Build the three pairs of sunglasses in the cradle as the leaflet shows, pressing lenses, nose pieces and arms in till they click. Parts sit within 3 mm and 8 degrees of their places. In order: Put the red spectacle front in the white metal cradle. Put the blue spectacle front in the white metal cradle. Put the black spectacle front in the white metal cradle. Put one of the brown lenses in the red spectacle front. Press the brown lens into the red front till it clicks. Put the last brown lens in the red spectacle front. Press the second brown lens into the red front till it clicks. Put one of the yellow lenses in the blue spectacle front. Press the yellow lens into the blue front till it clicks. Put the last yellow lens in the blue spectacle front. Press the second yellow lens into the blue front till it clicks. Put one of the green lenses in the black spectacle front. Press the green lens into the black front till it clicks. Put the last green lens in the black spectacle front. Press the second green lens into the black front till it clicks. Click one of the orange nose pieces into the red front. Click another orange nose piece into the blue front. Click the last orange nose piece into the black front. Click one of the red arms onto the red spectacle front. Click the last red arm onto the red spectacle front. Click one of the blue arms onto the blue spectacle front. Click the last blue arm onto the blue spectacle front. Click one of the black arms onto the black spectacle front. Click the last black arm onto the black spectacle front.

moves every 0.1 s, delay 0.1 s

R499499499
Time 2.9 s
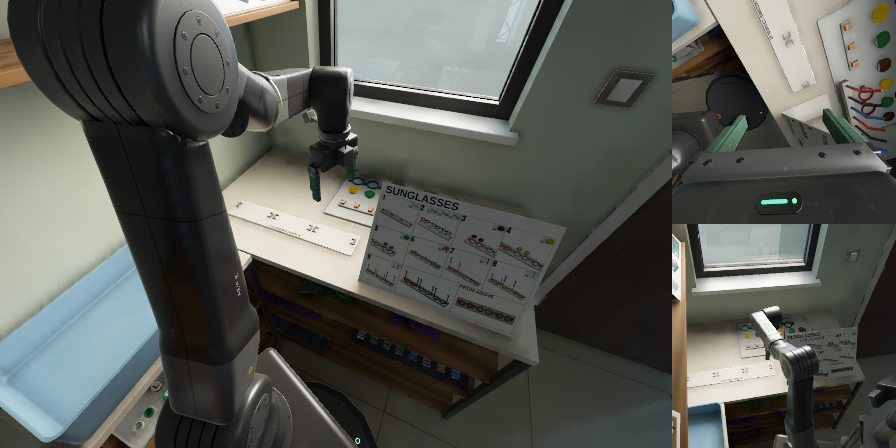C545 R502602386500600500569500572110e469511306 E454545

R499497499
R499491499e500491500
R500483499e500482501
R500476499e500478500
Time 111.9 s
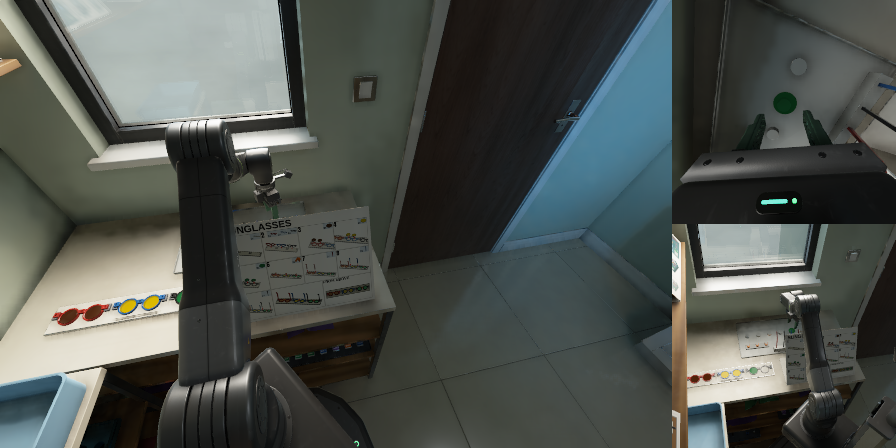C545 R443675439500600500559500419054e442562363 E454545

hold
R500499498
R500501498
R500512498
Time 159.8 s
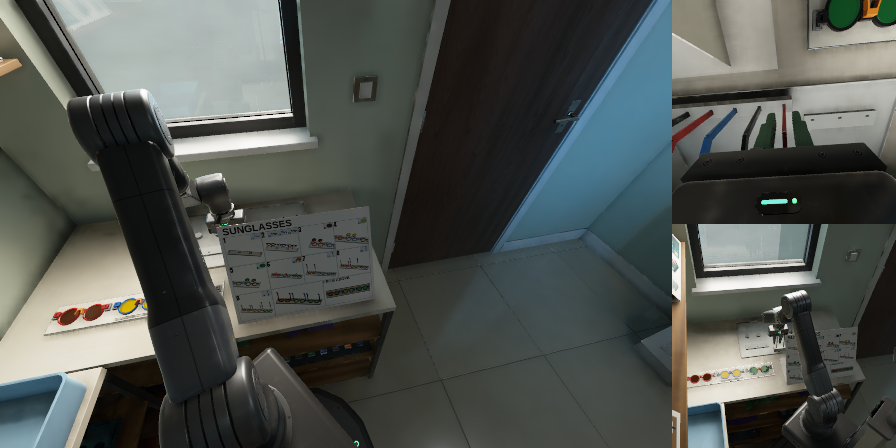C545 R417674401501600496402500480023e426544345 E454545

hold
hold
hold
hold
hold
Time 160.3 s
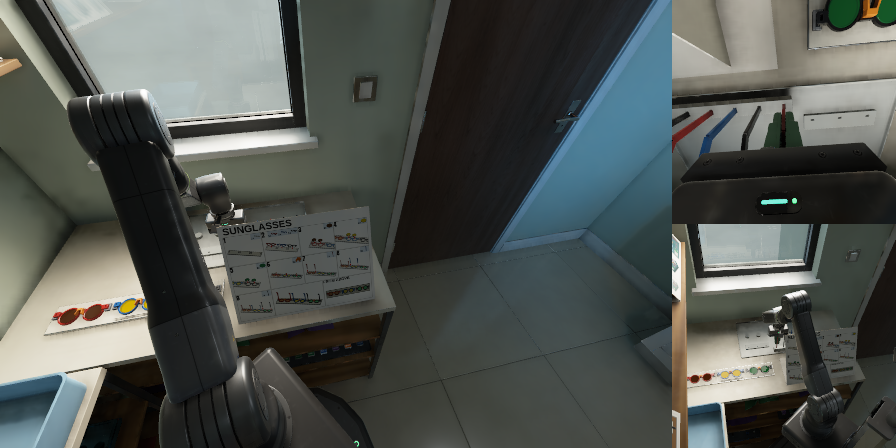C545 R417674401501600496402500480004e426544345 E454545

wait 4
R500499498
hold
hold
R501489498502500500500
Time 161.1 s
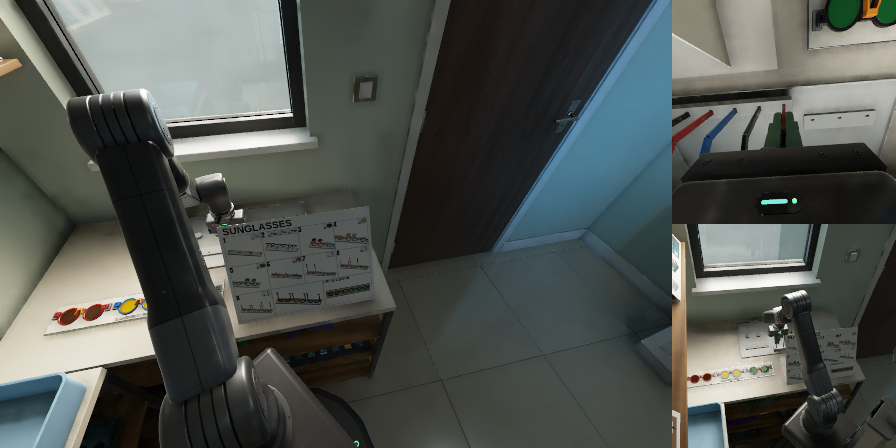C545 R417674401501600496402500480004e426544345 E454545

R501477497503500500500
R500467497
R496464496501501500500
R485465492500506500500
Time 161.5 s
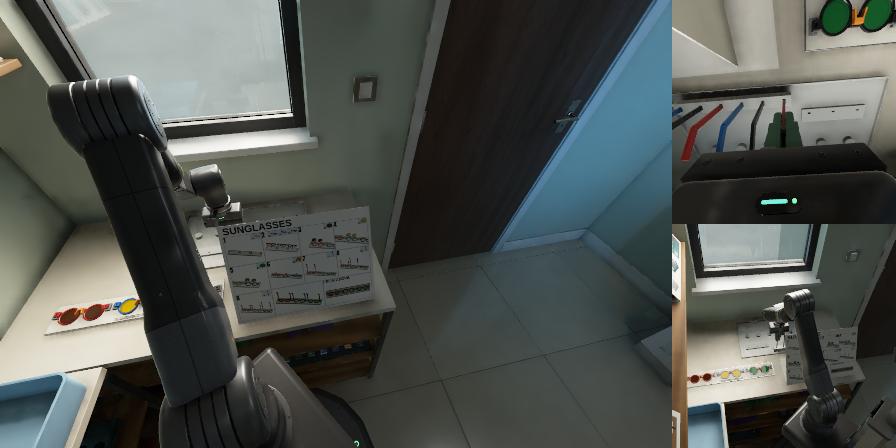C545 R417664400501600499402500480004e428538340 E454545

R473470486500512500500
R458482479500522500500
R446493473500532500500
R441499471500539500500
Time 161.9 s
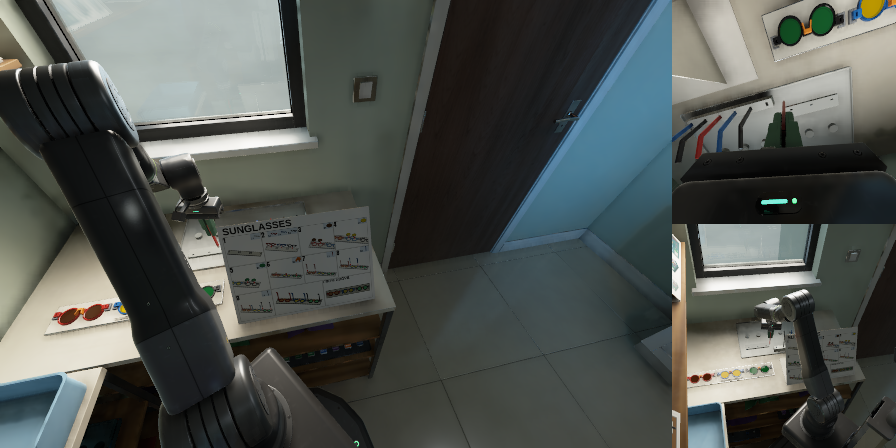C545 R403653393500600499400501505004e425531331 E454545

R440500471500544501500
R442500472500547501500
R444500472500548500500
R446500473500549500500
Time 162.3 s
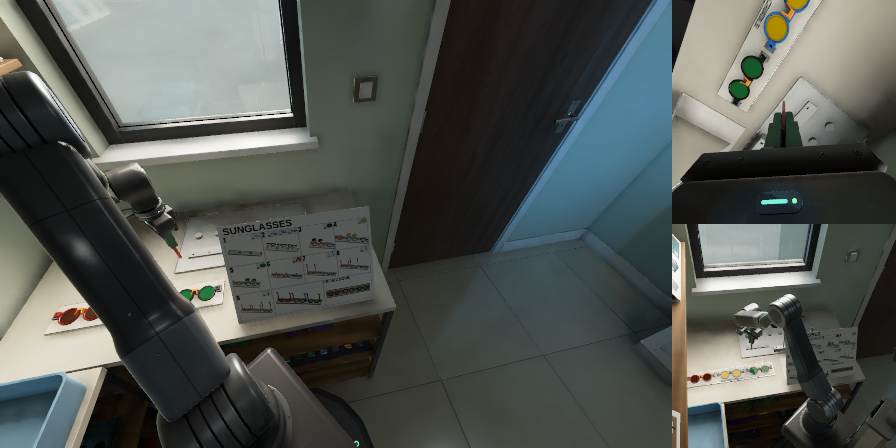C545 R377654381500600499425500566004e413532323 E454545

R447500474500549501500
R448500475500549501500
R448500475500549500500
R448500474500549500500
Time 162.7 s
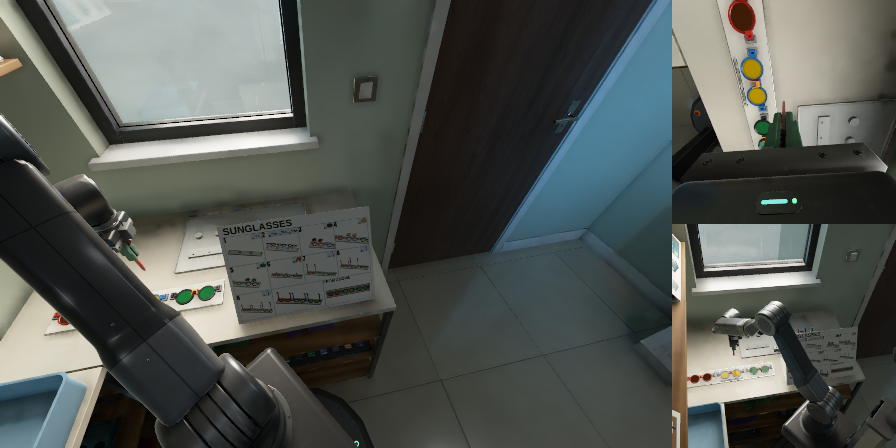C545 R354654370500600500489500599004e402536316 E454545

R447500474500549500500
R445500473500549501500
R444500473500549501500
R443500472500546501500
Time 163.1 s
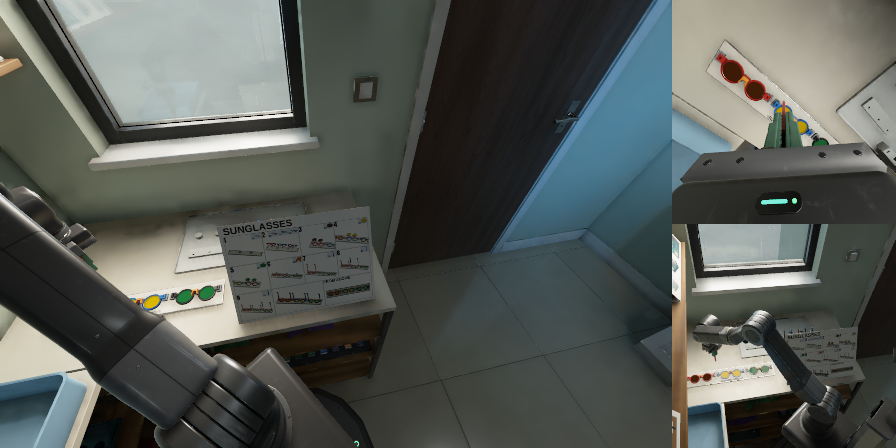C545 R330654359500600500558500581004e390543310 E454545

R442500472500543500500
R444503473500539500500
R449507475500533501500
R464511482500520501500
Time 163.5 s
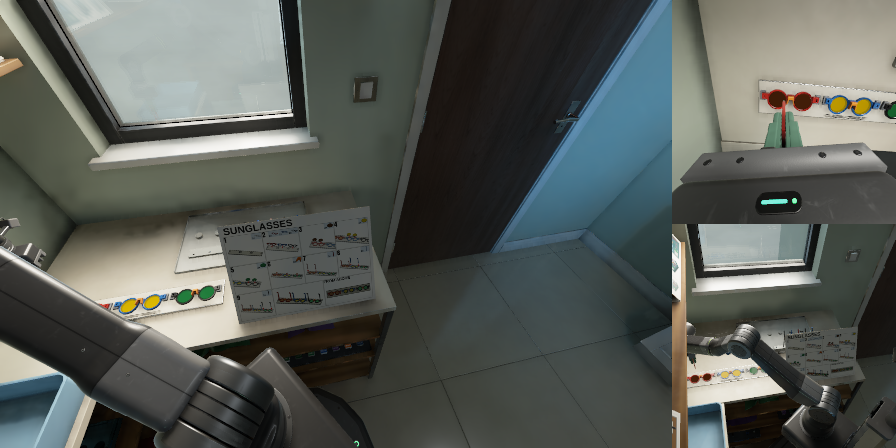C545 R305656347501600500595499532004e377555304 E454545

R481514490
R493510497
R499503500500500501500
hold
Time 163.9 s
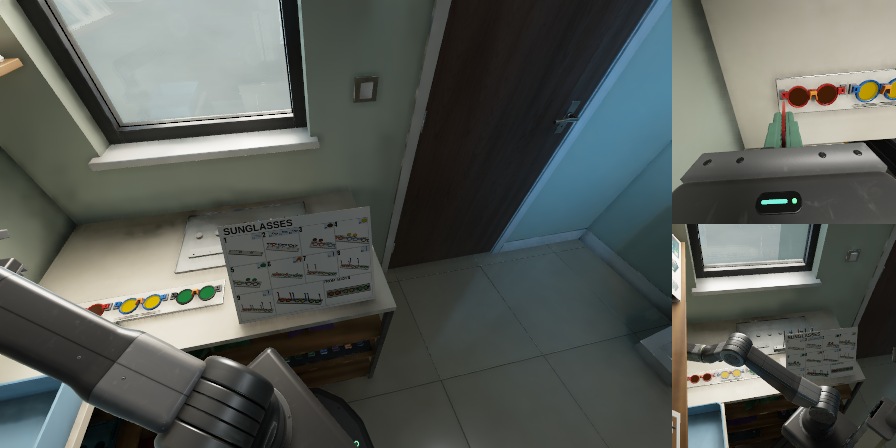C545 R297661343501600500598499521004e371565301 E454545

R502498500
hold
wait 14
R502499501
hold
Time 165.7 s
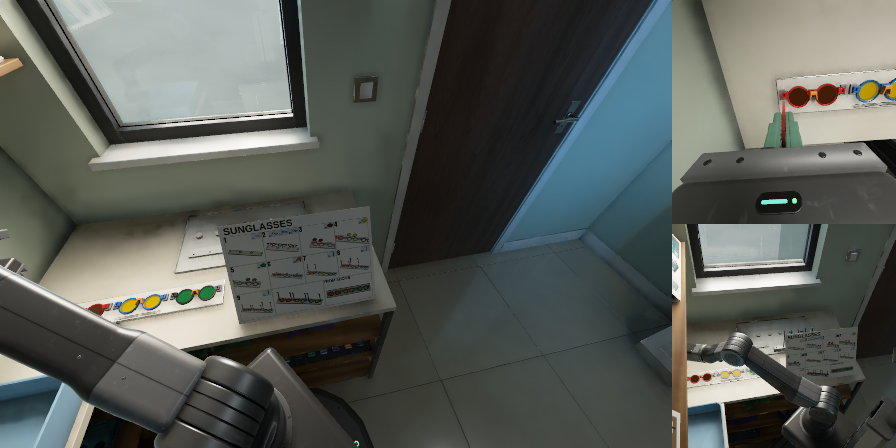C545 R297660343500600500598500521004e371564301 E454545

R502498501
hold
hold
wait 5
R501511500
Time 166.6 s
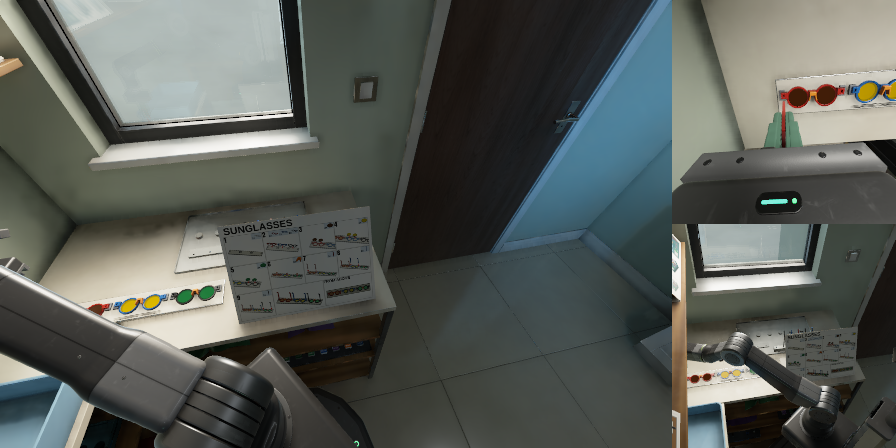C545 R297660344500600500598500521004e371564301 E454545

R501522500
R501522500
R502514500
R502509499
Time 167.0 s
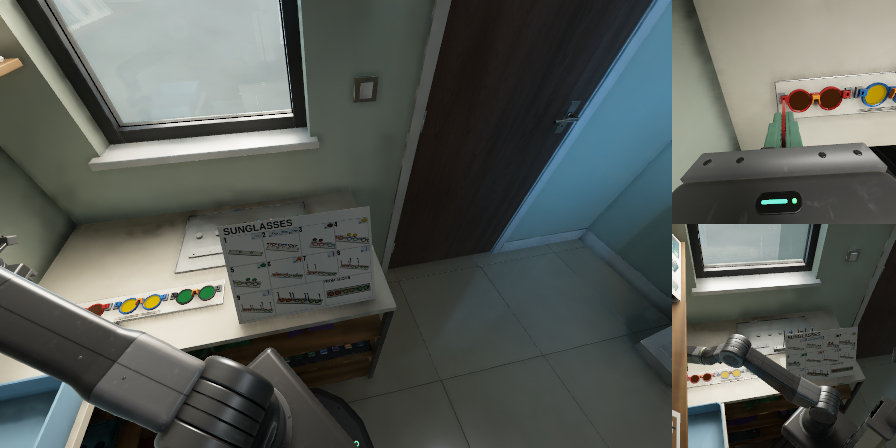C545 R297667344501600500598499521004e369568302 E454545

R501507500
R501505500
R501504500
R501502500
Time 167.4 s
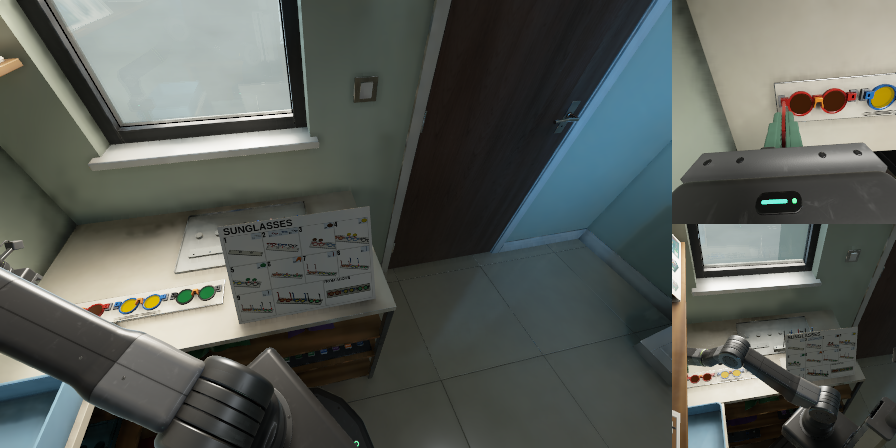C545 R297671344500600500598500521004e369570302 E454545

hold
hold
R502503500
R502506500
R502508500
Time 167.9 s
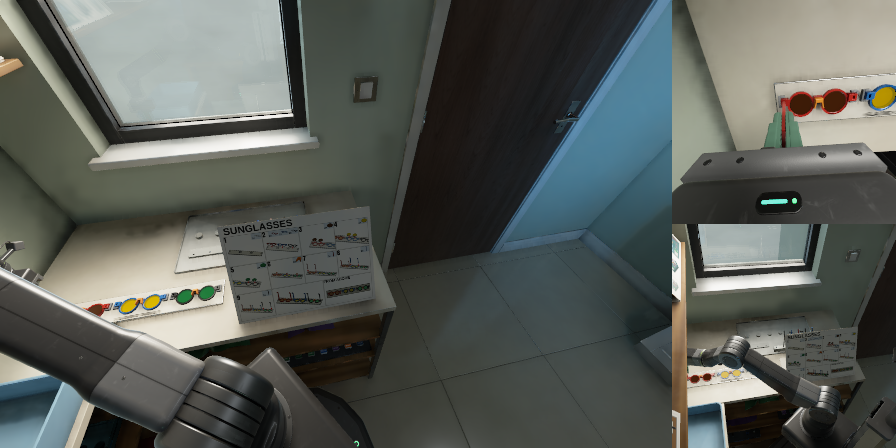C545 R297672344500600500598500521004e368570302 E454545

R501510500
hold
hold
R502504500
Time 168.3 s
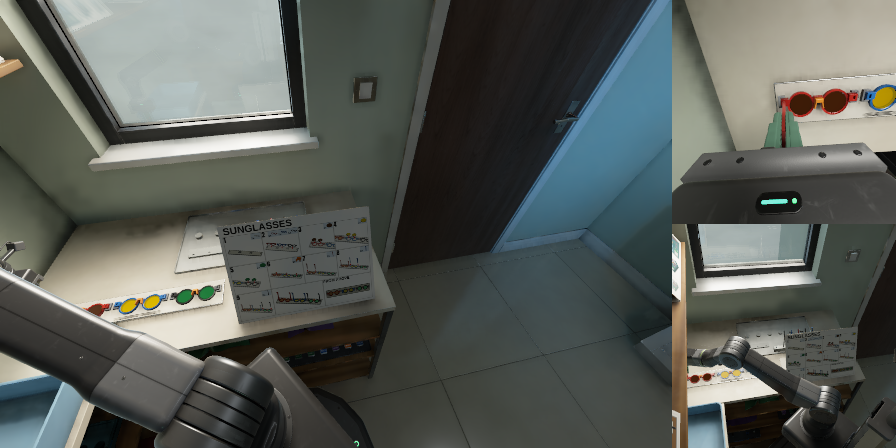C545 R296672344500600500598500521004e367571303 E454545

R502500500500500500510
R501499500500500500509
hold
hold
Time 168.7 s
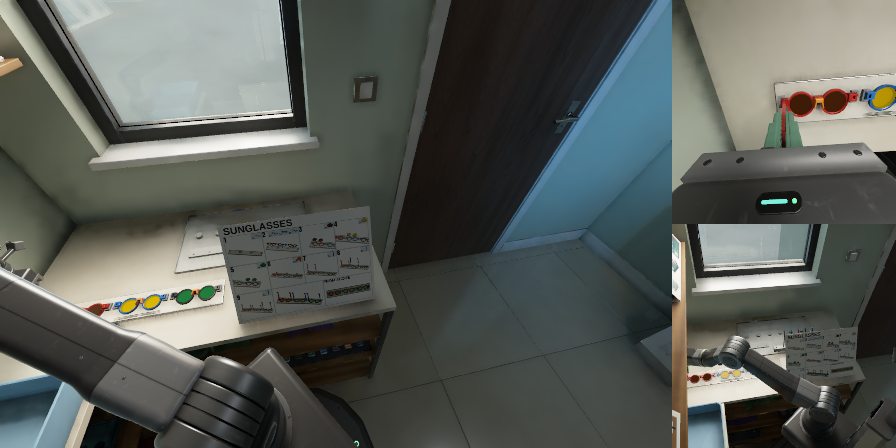C545 R297672344501600500598499521004e368571302 E454545

hold
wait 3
R502499500
hold
hold
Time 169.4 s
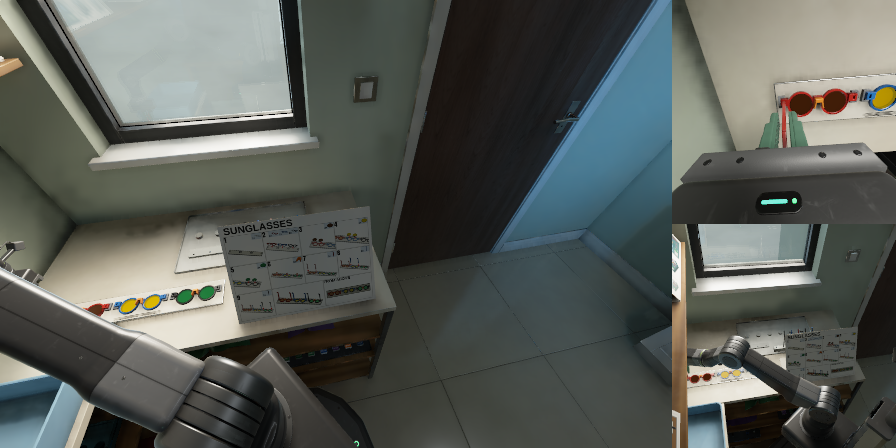C545 R297672344500600500598500521013e368570302 E454545

hold
R501487500
R501474500
R501459500
R502450500
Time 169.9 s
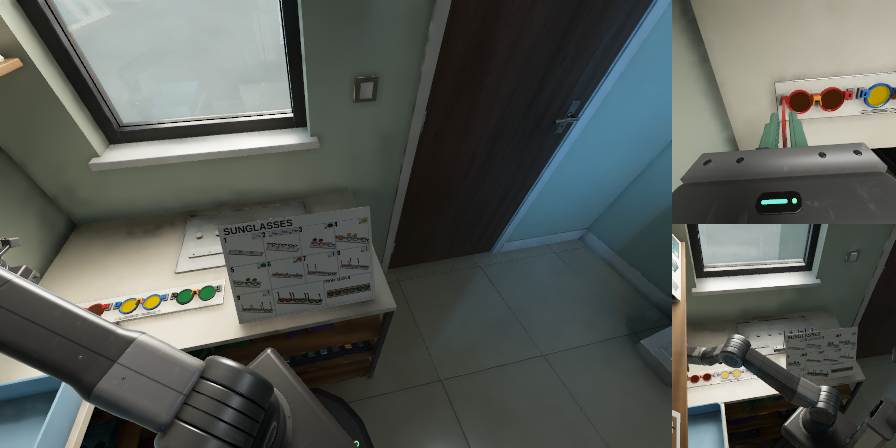C545 R297667344500600500598500521013e370567302 E454545

R504449501
R509455504
R519470510
R530486515
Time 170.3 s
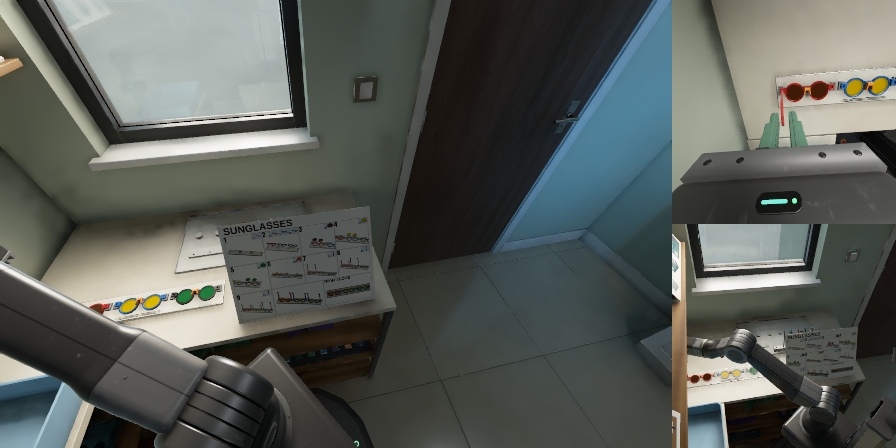C545 R299644345500600500598500521013e377555301 E454545

R538501519
R540509520
R533510516
R523507511
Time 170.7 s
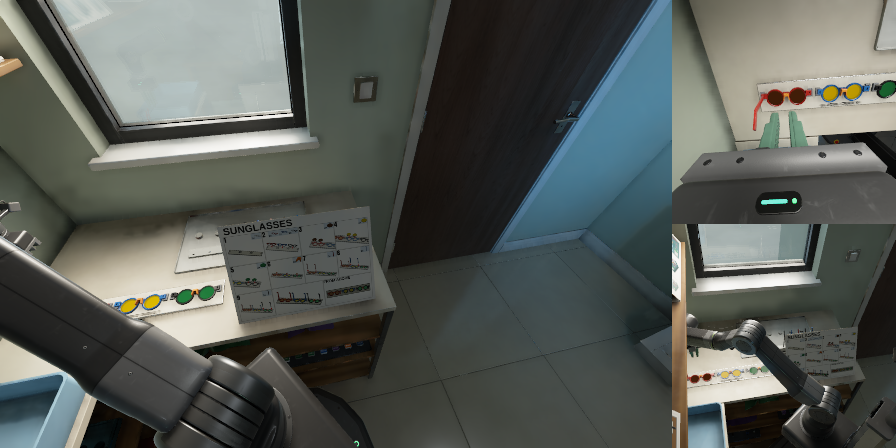C545 R313645352500600500598500521013e383548304 E454545

R513503505
hold
R501499500
hold
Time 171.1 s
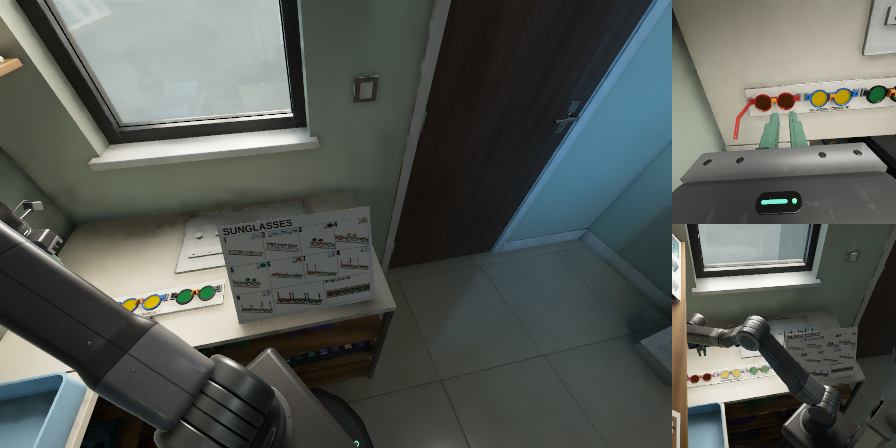C545 R319647355500600500598500521013e386546306 E454545

B499499499
B495494490
B487484473
B478474456
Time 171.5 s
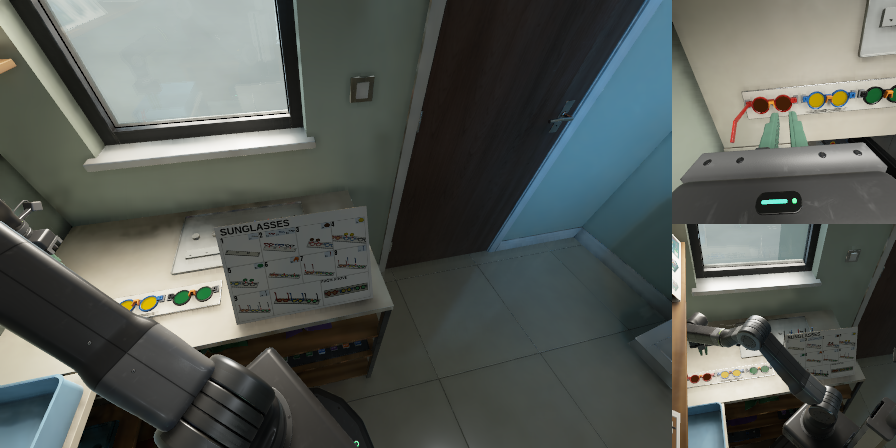C545 R319648355501600500598499521013e385546305 E454545

B471468445
B468466440
B470467443
B476473454
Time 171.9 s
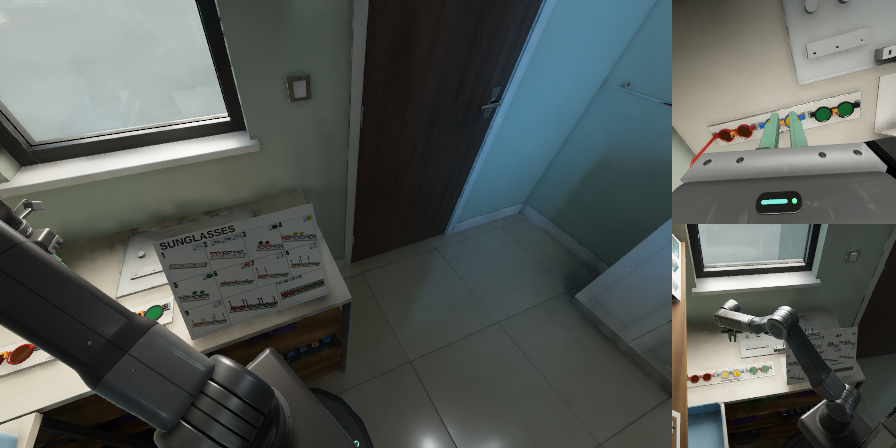C545 R319647355500600500598500521013e382546303 E454545

B485482470
B494493487
hold
hold
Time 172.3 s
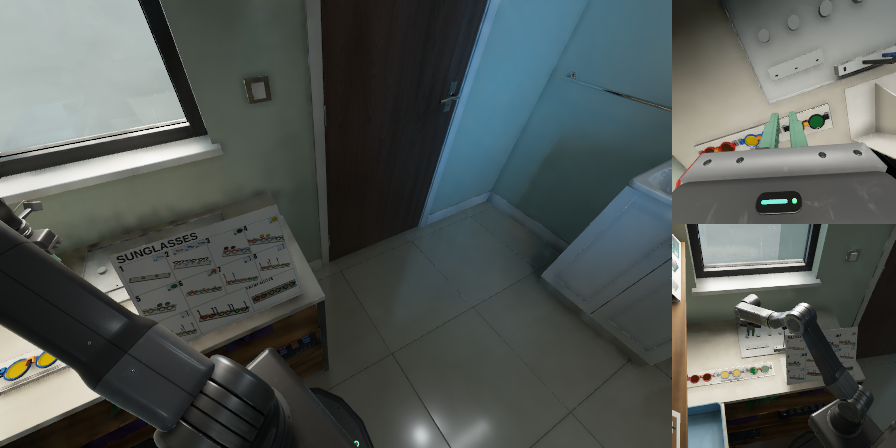C545 R318647355500600500598500521013e385546306 E454545

hold
hold
hold
hold
